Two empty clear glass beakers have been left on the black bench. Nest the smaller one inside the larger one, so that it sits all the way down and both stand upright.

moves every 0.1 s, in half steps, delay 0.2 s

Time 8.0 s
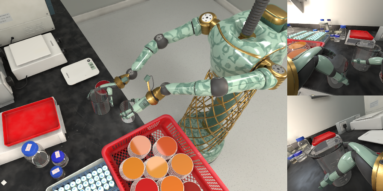C555 R454718392471542414405500532081t513479598i518599597m503601599e526680458 L487712382438571533547500588079t513507604i518415605m503415605e572657371

Rt500504503i500498502m500497503 Lm500505500
Rm500497503 Lt500499500i500501500m500501500
Rt500505503i500496503m500495503 Lt500486503i499509502m500504500
Rt500504502i500495503m500494503 Lt501472503i499518502m500508500
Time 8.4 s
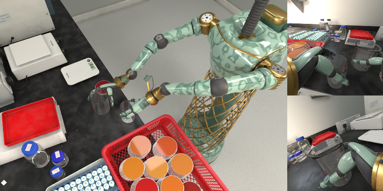C555 R454719392471542414405500532081t513480599i518595601m503595602e526680458 L487712381438571533547500588077t513507604i518415605m504420605e572657371

Rt500504502i500493503m500494501 Lt501463500i499524501m500513499
Rt500502500i500499500m500494500 L506500498m500514499
Rt500501500m500495500 Lm500515499
Rm500494500 Lt500471499i499522501
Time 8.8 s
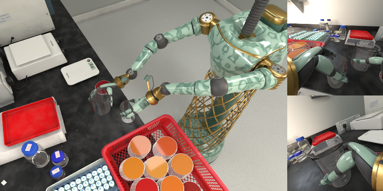C555 R454718392471542414405500532081t513484601i518591604m503589605e526680458 L487712382438571533547500588068t513500606i518420606m503420605e572656371

Rt500499500m500494501
Rm500494500
Rt500504501i500497501m500498500
Rt500518504i500488503m500495500
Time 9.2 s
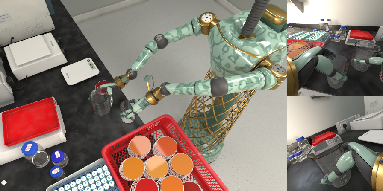C555 R454718392471542414405500532081t513485601i518592603m503582605e526680458 L487712381438571533547500588065t514498606i518420606m503420605e572657371

Rt501531504i499480504m500491500
Rt501532503i499480503m500487500
Ri500483503m500482498 Lt499471499m501515499
Rt501531502i500481503
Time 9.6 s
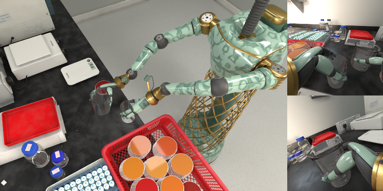C555 R454718392471542414405500532077t513493603i517584605m504582605e526680457 L487712381438571533547500588065t514498606i518420606m503420605e572657371

Rt501532502
hold
hold
hold
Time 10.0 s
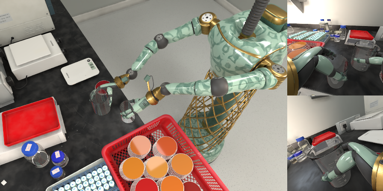C555 R454718392471542414405500532078t513492603i518584605m503581605e526680457 L487712382438571533547500588065t513498606i518420606m504420605e572657371

hold
R506498500
hold
R506498500
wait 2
R506490500 L508492498
R508480500t500532502i500479503m500483499 L512480498500502500500
R512470500502500506500 L522468498496506506500
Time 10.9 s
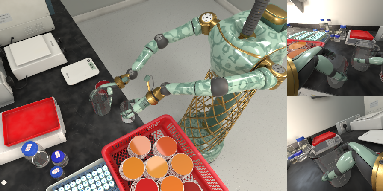C555 R454718392471542414405500532079t513492603i518585605m503581605e526680458 L487712381438571533547500588065t513498606i518420606m504420605e572657371

R520462500502500514500 L532460500494512514500
R524460500502500522500 L540458500490518520500
R528464498502498526500 L542462500488520524500
R530468496502498526500 L542466498488522524500
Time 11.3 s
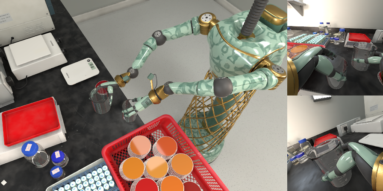C555 R455713392469542414405495532079t512492603i518585605m503582605e524677462 L490706381436569535551505586064t511497606i518422606m504420606e575650366

R530470494500498526500 L542468498486522524500
R532472494500498528500 L542470500486522526500
R534474496502500528500 L544470500488524526500
R536476494502500528500 L546472498488524526500
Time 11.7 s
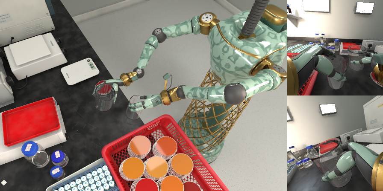C555 R461706391462536415408476530079t512492603i518585605m503582605e524678465 L498698381430560539562523575064t511497606i518422606m504420606e581647355

R536478494502498528500 L546472498486522526500
R536480494502498526500 L546474498486522526500
R536480494500498526500 L546476498488524524500
R538482492500500526500t502531502i499478503 L546476498488524524500t502472499m500515499
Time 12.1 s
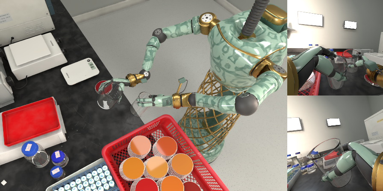C555 R467701389456529415415456529079t512492603i518585605m503582606e525679467 L508691380427550546567543561064t511497606i518422606m504421606e588648346

R538484492502500528500 L546476498486522526500
R538484494502498528500 L546478498486522526500
R538484494502498526500 L546478498486522526500
R538486494502500526500 L546478498488522526500
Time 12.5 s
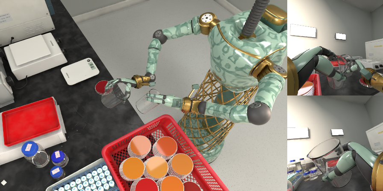C555 R475697388451520415426440529079t512492603i518585605m503581606e525681466 L517686380427541554566561544063t512497606i518422606m503421606e597649339

R538486494502500528500 L546480498488524526500
R538486494502498528500 L544480496486524526500
R536488494502498526500 L544478496486522526500
R536488494502500526500 L542478500486522526500
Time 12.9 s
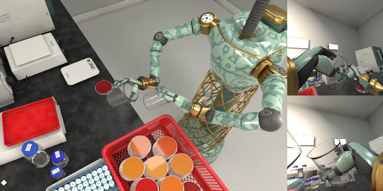C555 R483693386448510415442423527079t512492603i517585605m503581606e526683464 L528680379430532564558578524063t512497606i518422606m503421606e606651334

R538490494502500528500e508514486 L536480500486524526500
R534492496502498526500 L514492500488522524500t503472499
R526492498500498524500 L490504502488520522500
R518496500500498520500t501530502i499477503 L480508504490516518500
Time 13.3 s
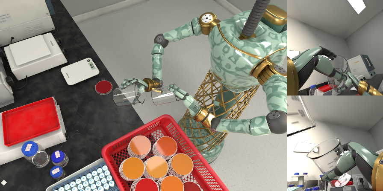C555 R490691384447502415456414525079t513492603i517585605m503581606e527684463 L536676378435526572545589509063t512497606i518422606m503421606e609650333

R514498500502500514500 L484506504494512514500
R510498502
hold
L504498502t500472499
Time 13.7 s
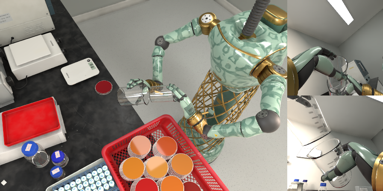C555 R494690383448495415470408524079t513492603i517585605m503581606e528685461 L533678378442523578533594497063t514498606i518422606m503421606e602653335

hold
hold
Rt500529502m501482499
R500498502
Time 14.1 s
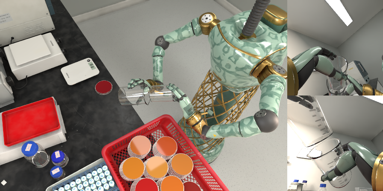C555 R495690384448495415470408524079t513492603i517585605m503581606e528685461 L533678379442522578532595497063t514498606i518422606m503421606e602653335

R498498504 L500500504t499472499
hold
L502498504
hold
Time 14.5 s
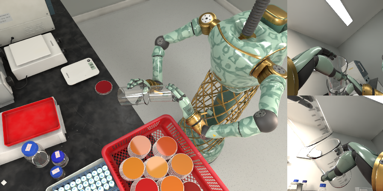C555 R494690384448495415470408523079t513492603i517585605m503581606e528685461 L532678379442523578533594497063t513497606i518422606m503421606e602653336

hold
L496500506498498500500
Rt499529502i500477503 L490500510498496500500
L488500512498496498500
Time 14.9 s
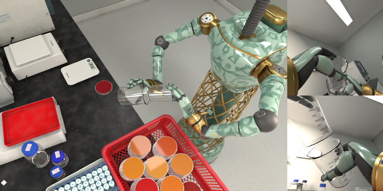C555 R494690384448495415470408523079t513492603i517585605m503581606e528685461 L532678379441523578533594497063t513497606i518422606m503421606e601653336

L488502512498496498500
L486504508498496500500
L486504504
L482506502
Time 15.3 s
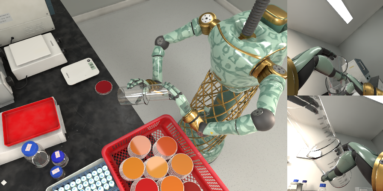C555 R494690384448495415470408524079t512492603i517585605m503581606e528685461 L529678381439525576534594497063t513497606i518422606m503421606e600653337

L478508504
L474510506t499473499
L470510506
L468512506
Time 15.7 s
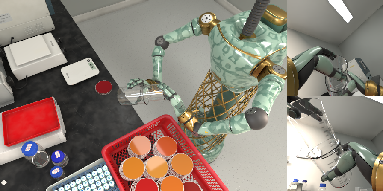C555 R494690384448495415470408523079t512492603i517585605m503581606e528685461 L523680382439525575534594497063t512498606i518422606m503421606e594656340

L468512506
L472510504
L478508504
Rt499528502 L488506504
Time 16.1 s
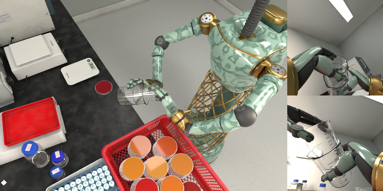C555 R494690384448495415470408524079t512492603i517585605m503581606e528685461 L515683383439525575534594497063t511498606i518422606m503421606e589660344

L494502502
hold
hold
hold
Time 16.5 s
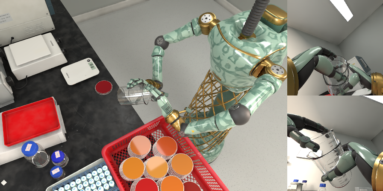C555 R494690384448495415470408524079t512492603i517585605m503581606e528685461 L512684383439525575534594497063t511498606i518422606m503421606e587662346

hold
Lt502472499
L506498500
Rt500527503
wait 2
Lt501486501i500510501m500507500
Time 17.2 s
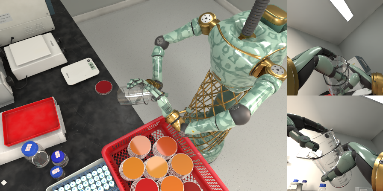C555 R494690384448495415470408524080t512491603i517585605m503581606e528685461 L512684383439525575534594497063t512498606i518422606m503421606e587662346

Lt499500500i500501500m500501500
Lt500501500i500499500m500498500
Lt500501500i500499500
R500498502 L510498500t500499501
R496498502t502529503 L520494498t500500501i500499500m500498500
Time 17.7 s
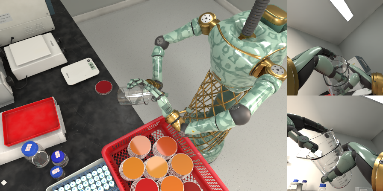C555 R494690384448495415470408524080t511490603i517584606m503580606e528685461 L512684383439525575534594497068t512501605i518421606m503420606e587662346

R490498504498500496500 L530488492t500505499i500494499m500492500e522490482
R484498506498500488500 L538482488t501507498i500492498m500491499
R476496508498500480500 L544476488t501507498i500493498
R470496510498500470500 L544474490i500497499m500498499
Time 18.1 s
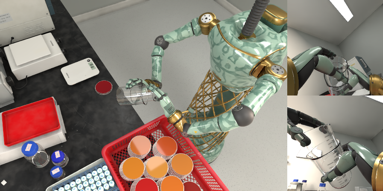C555 R492691384448495415469408524079t512490603i517584606m503580606e528685461 L516683382439525575534594497075t512504605i518417606m503416606e590660343

R464500510496500466500 L542472490
R458502512496500466500 L540470488
R454504514496500464500 L536472490
R454506514496500464500 L528474492
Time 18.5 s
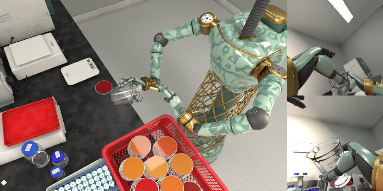C555 R485691386448504415450417526079t513490603i517584606m503580606e526683464 L524677379439525575534594497081t513510603i518411604m503410605e597654338

R454510514496500466500 L522480494
R454512514496502466500 L518484496
R456516512498502466500 L512488500
R458520512498500466500
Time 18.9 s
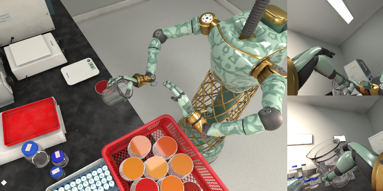C555 R474693389451515414430434528079t513490603i517584606m503580606e525680467 L530672376439525575534594497081t513511603i518411604m503411605e604649335

R460524512496500466500
R462528512496502464500
R466530510498500464500
R472534510498500466500
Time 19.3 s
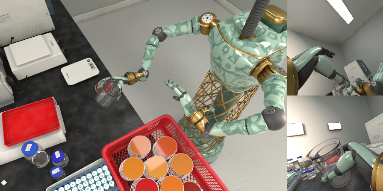C555 R464699391457525414415456530079t513490603i517584606m503580606e524678467 L531671376439525575534594497081t513511603i518411604m503411605e605648335

R478538508496502468500
R484538506496502468500
R488536506498500472500 L504500500
R494532504498500478500
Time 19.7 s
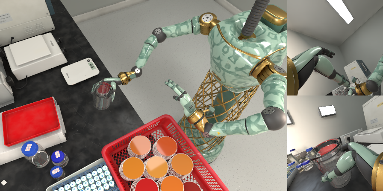C555 R457707393464533413407481531079t513490603i517584606m503580606e524677465 L531671376439525575534594497081t513511603i518411604m503411605e605648335

R498528504500500486500
R502522504
R504518504
R506514502
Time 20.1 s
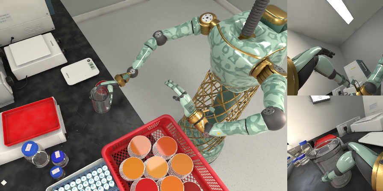C555 R454715393471537412405498531079t513490603i517584606m503580606e525678461 L531671376439525575534594497081t513511603i518411604m503411605e605648335

R506506502
hold
hold
hold
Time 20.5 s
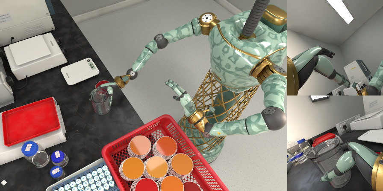C555 R454718393470538412405498531079t514490603i518584606m504580606e526681459 L532671376439525575534594497081t513511603i518411604m503411605e605648335

Rt498528503
hold
L500500500
hold
L500500502
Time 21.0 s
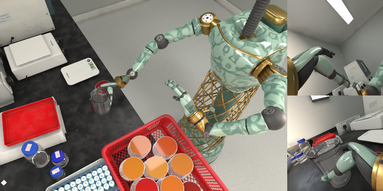C555 R454719393470538412405498531079t514490603i518584606m504580606e526681459 L532671376439525575534594497081t513511603i518411604m503411605e605648335

hold
hold
R506502502t498521503i499484503m500488500
Rt499507501i500495501m500496500
Rt500499500i500499500m500501500
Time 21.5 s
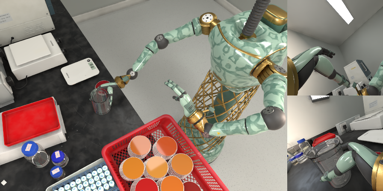C555 R454719393470538412405498531079t514490603i518584606m504580606e526681458 L531671376439525575534594497081t513511603i518411604m503411605e605648335

Rt500497500i500499501m500502500
Rt499497499i499499500m500503500 L502500502
Rt499499500i499501499m500504500
Rt498495497i499511494m500513496
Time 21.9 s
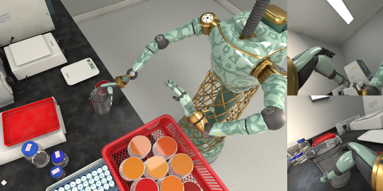C555 R454719394470538412405498531081t515485602i519588605m504582606e526681458 L531671376439525575534594497081t513511603i518411604m503411605e605648335

Rt499491494i499517489m500514494
Rt497492493i500512493m499514493
R506496502t498496497i500504498
Rt500501500i500499501
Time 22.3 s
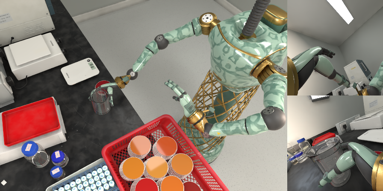C555 R454719393471538412405498531081t514477597i518600598m504595602e526682458 L531671376439525575534594497081t513511603i518411604m503411605e605648335

Rt499503502m500501499
Rt500502501
hold
R506496504t501497497i500504496m500505496
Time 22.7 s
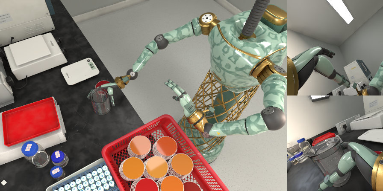C555 R454719393471538412405498531081t513477596i518601597m503601599e526682459 L531671376439525575534594497081t513511603i518411604m503411605e605648335

R510492516t501492492i500509492m500510492
R514486530t500492493i500509493
R520480548
R524474560t500498498e497484570
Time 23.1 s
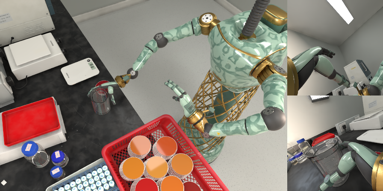C555 R455718395470538412405498531081t513472592i518606592m503607594e526681461 L531671376439525575534594497081t513511603i518411604m503411605e605648335

R524468562
R522462558
R520456552
R520456548
